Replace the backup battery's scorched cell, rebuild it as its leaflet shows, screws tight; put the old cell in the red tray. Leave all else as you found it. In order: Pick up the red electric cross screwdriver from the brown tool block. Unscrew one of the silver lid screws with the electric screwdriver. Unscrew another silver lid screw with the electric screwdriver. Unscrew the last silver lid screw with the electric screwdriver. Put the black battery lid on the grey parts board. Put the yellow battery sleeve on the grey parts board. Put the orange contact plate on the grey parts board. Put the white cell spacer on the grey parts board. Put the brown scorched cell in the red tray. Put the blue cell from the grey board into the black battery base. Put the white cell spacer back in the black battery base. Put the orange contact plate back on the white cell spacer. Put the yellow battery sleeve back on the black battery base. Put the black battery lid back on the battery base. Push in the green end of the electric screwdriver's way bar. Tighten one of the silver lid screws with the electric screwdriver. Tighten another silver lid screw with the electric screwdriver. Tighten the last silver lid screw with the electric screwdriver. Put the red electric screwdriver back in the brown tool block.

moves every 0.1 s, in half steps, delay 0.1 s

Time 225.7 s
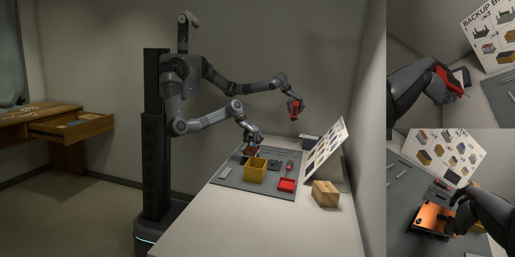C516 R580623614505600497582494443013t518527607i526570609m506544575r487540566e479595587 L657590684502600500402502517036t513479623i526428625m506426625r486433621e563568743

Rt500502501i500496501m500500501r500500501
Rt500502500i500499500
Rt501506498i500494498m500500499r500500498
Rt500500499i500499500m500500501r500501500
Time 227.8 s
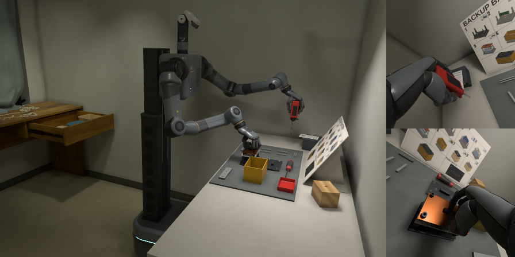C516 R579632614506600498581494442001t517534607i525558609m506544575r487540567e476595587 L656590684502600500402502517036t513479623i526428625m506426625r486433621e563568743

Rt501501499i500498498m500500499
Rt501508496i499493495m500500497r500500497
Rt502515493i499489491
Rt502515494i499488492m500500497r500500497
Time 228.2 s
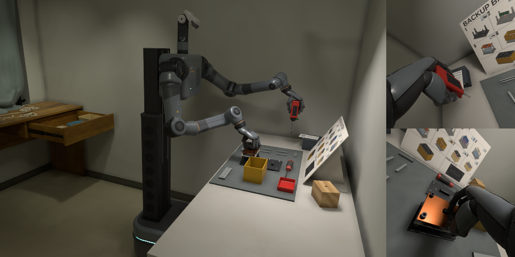C516 R579632614506600498581494442000t517533606i525555608m506544574r487540566e476595587 L657590684502600500402502517036t513479623i526428625m506426625r486433621e563568743

Rt502516493i499486491m500500497r500500497
Rm500500497r500500497
Rm500500497r500500497
Rm500500497r500500497
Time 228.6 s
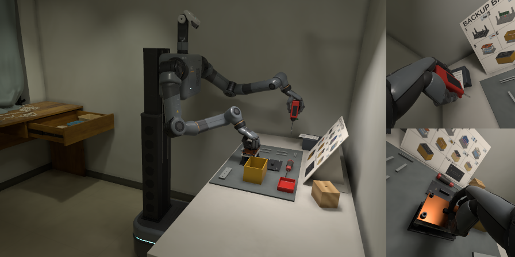C516 R579632614506600498581494442000t517535606i525555608m506544570r487540562e476595587 L657590684502600500402502517036t513479623i526428625m506426625r486433621e563568743

hold
R500500500m500500497r500501497
R500496500
R500490500m500500497
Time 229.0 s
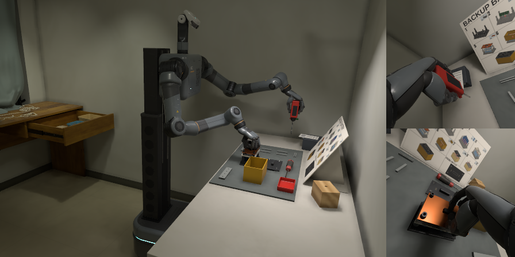C516 R579632614506600498581494442000t517535607i525555609m506544567r487541559e476595587 L657590684502600500402502517036t513479623i526428625m506426625r486433621e563568743

R500484500m500501498r500501499
R500480500
R500476500
R498474499
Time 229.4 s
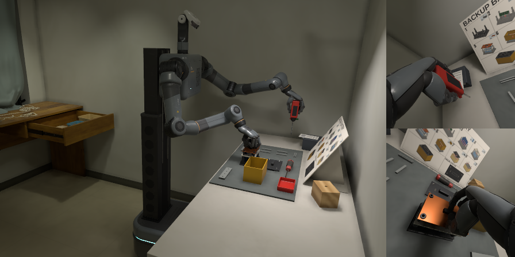C516 R579629614506600498581494442000t517535607i525556609m506545564r487542557e477595587 L657590684502600500402502517036t513479623i526428625m506426625r486433621e563568743

R498480499
R500490500
hold
hold
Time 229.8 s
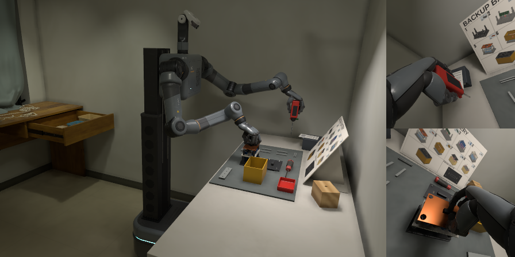C516 R579625614506600498581494442000t516535607i525556609m506545564r487542557e477595587 L657590684502600500402502517036t513479623i526428625m506426625r486433621e563568743

hold
R525498535
R552496570
R564496585500502500500e581498551
R562498582e581490546
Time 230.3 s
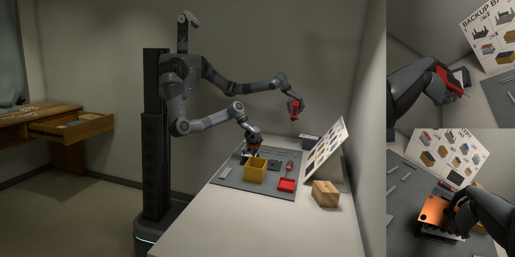C516 R585625621506600498581494442000t516535607i525556609m506545564r487542557e485596592 L656590684503600500402502518036t513479623i526428625m506426625r486433621e563568743

R561496581e586476533
R559496581501500498500e592464523
R559496579e582462536
R559498579e570468557
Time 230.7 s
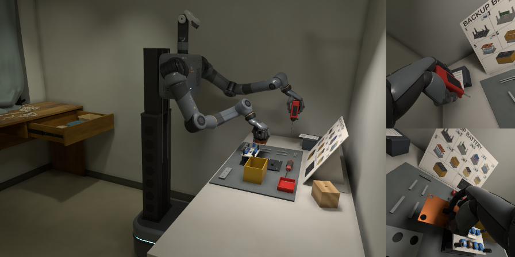C516 R599625639506600497580494441000t516535607i525556609m506545564r487542557e504591601 L657590684502600500402502517036t513479623i526428625m506426625r486433621e563568743

R558504578501502498500e560466566
R552518572e559458553
R532544545e543464523
R511570515e523478502
